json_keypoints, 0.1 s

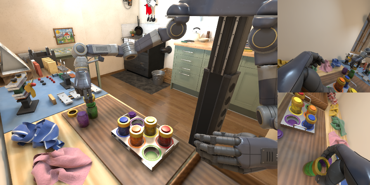R 580 -313 146, -5 -14 -99, 33 93 -15, 50, tips 15 14 124, 24 79 125, 5 79 125, -10 42 56, -22 42 51. L 436 252 237, 6 -92 -38, -95 6 -31, 76, tips 15 -1 124, 21 -92 125, 4 -93 125, -12 -92 121, -27 -94 107. Base. Camera 757 375 524, -52 -72 -47, -81 59 0
{"right": {"points": [586.2, -295.9, 265.0, 568.9, -345.5, 151.7, 592.0, -280.7, 141.1], "thumb": [14.9, 14.4, 124.4], "index": [23.8, 78.8, 125.3], "middle": [5.5, 79.0, 125.2], "ring": [-10.0, 42.1, 56.1], "little": [-21.9, 41.9, 50.9]}, "left": {"points": [428.4, 362.9, 283.0, 390.5, 255.3, 222.0, 481.7, 249.2, 252.1], "thumb": [15.0, -1.1, 124.1], "index": [20.8, -92.0, 125.2], "middle": [3.9, -92.6, 125.3], "ring": [-12.1, -92.3, 121.2], "little": [-27.4, -94.1, 107.4]}, "base": [0.0, 0.0, 0.000]}

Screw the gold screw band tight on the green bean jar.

{"right": {"points": [586.0, -293.3, 264.1, 571.4, -336.1, 149.5, 589.1, -284.7, 141.3], "thumb": [17.9, 49.6, 114.6], "index": [22.0, 61.0, 121.6], "middle": [5.7, 60.5, 119.5], "ring": [-10.5, 41.6, 56.7], "little": [-21.6, 41.9, 50.7]}, "left": {"points": [428.0, 362.5, 283.2, 390.2, 255.0, 222.2, 481.3, 248.9, 252.4], "thumb": [15.2, -1.5, 123.9], "index": [20.7, -92.3, 125.9], "middle": [3.9, -92.7, 125.3], "little": [-27.2, -94.3, 107.7]}, "base": [-0.1, -0.2, 0.000]}
